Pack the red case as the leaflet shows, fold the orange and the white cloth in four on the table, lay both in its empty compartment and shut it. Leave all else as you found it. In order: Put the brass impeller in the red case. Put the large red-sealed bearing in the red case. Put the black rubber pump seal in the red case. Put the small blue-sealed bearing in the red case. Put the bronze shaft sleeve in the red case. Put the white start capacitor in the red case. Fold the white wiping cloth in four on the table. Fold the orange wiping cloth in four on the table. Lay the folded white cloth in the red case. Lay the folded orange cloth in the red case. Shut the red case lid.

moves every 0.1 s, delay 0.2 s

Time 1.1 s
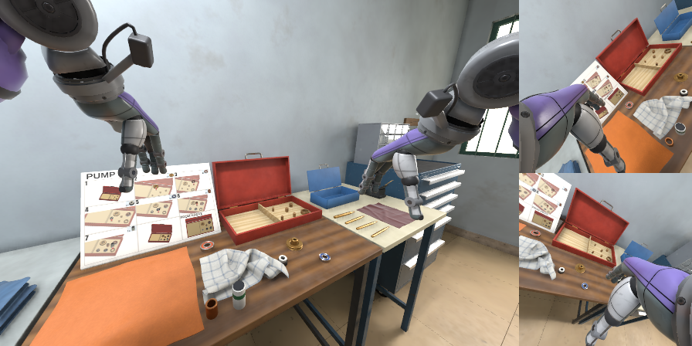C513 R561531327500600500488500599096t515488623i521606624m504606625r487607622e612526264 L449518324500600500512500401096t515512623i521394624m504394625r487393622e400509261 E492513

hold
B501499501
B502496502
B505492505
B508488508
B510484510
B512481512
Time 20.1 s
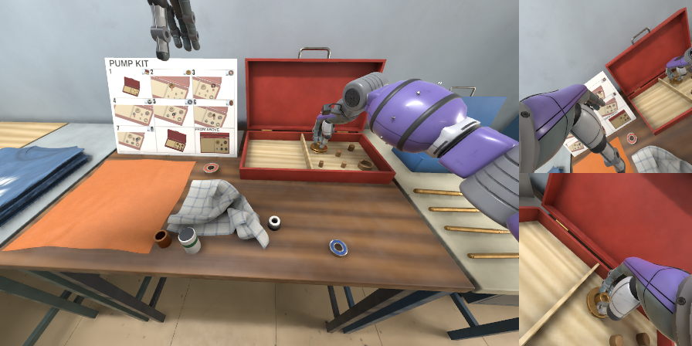C541 R552578379500600500488500599014t516534623i524563625m506562624r490543556e583538285 L467506334500600500494500400096t515512623i521394624m504394625r487393622e408497281 E503541

R501502500t500511496i499495498m500495498
Rt500501500i500501500m500500501
Rt500499500m500501500
Rt500499500i500501500m500502500
Rt500498500i500502500m500502500
Rt500498500i500503500m500503500
Rt499492500i500507500m500505500r500499504
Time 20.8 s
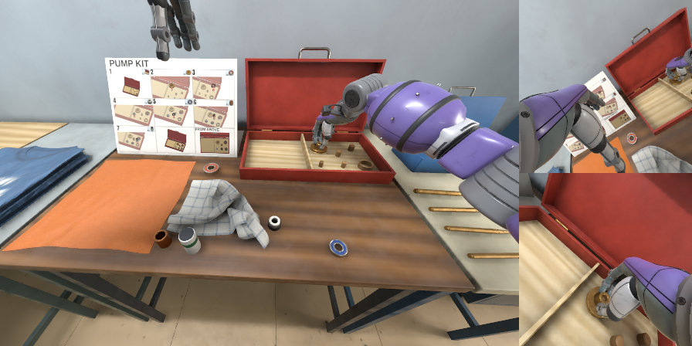C541 R552578379500600500488500599018t516531624i524564625m506564624r490543556e583538285 L467506334500600500494500400096t515512623i521394624m504394625r487393622e408497281 E503541

Rt499491501i500507501r500497506
Rt499490501i500507501m500503501r500498508
Rt499493501i500505501
Rt499497501i500505501r500500504
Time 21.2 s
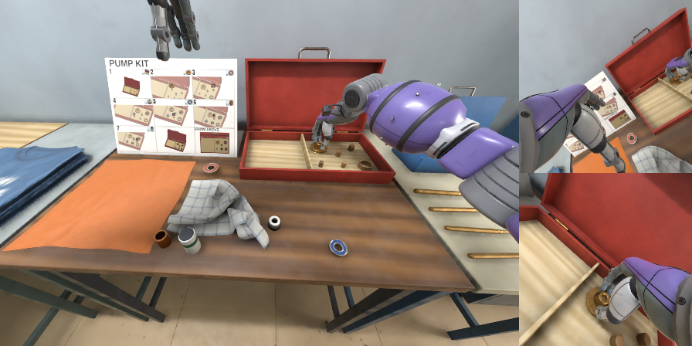C541 R552578379500600500488500599030t515525624i524570625m506569624r490541560e583538285 L467506334500600500494500400096t515512623i521394624m504394625r487393622e408497281 E503541

Rt500502500
R499501500
R499500500t500503500
Ri500502500
R500500500t500501500e501496500
hold
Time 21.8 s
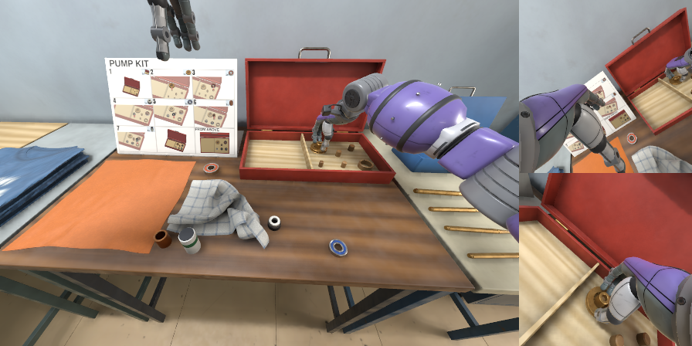C541 R552578379500600500488500599034t515522624i524573626m506570625r490540566e583538285 L467506334500600500494500400096t515512623i521394624m504394625r487393622e408497281 E503541

Ri500499500
Ri500498500
R499489500t500494500i500504500m500507500 L493504495500502500500
R497471500t500488500i500511500m500512500 L479512486500505500500
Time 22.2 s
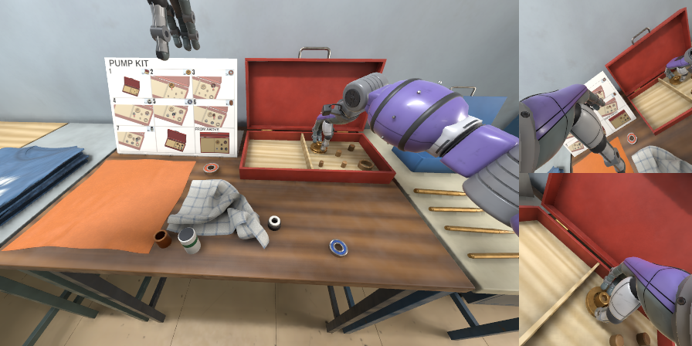C541 R552578379500600500488500599033t515523624i524574626m506570625r490540566e584537285 L467506334500600500494500400096t515512623i521394624m504394625r487393622e408497281 E503541

R490458497t500488500i500510500m500512500 L467518479500506500500
R481457494i500505500 L463520475500507500500
R471469491500496500500 L464520475499508500500
R463484489500491500500 L464520476499508500500e465522465
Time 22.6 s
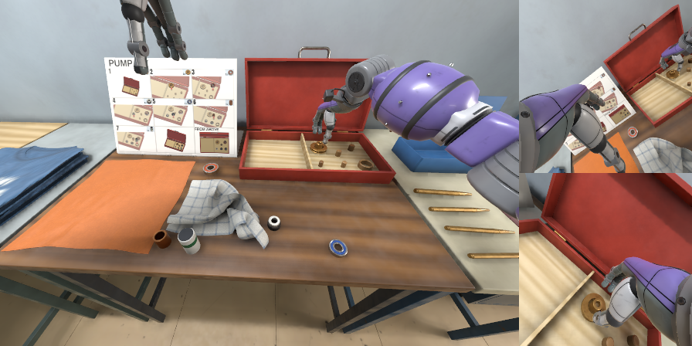C541 R550567378500600500488500599053t515514625i524582626m506581625r490540566e583532286 L459511329500600500488500401096t515512623i521394624m504394625r487393622e399502276 E503541

R455494487500488500500 L463520476499508500500e467522461
R452497486500488500500 L463520475499508500500e472522460
R451500485500489500500e486498506 L464520475500508500500e475522456
R452500485500490501500 L464520476500508500500
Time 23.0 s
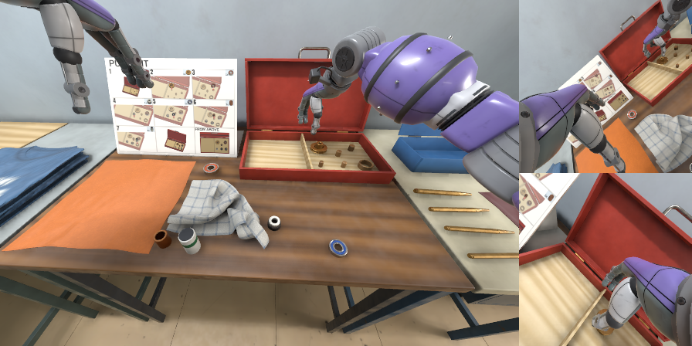C541 R534558373500600501476499597058t515510625i524583626m506583625r490540566e579529288 L443520318500600500476500403096t515512623i521394624m504394625r487393622e384512261 E503541

R451499485500489501500 L463520475499508500500
R451500486499489500500 L464520476499508500500
R451500486499490500500 L466519478499507500500
R452500486500490500500e476498506 L470517480500506500500
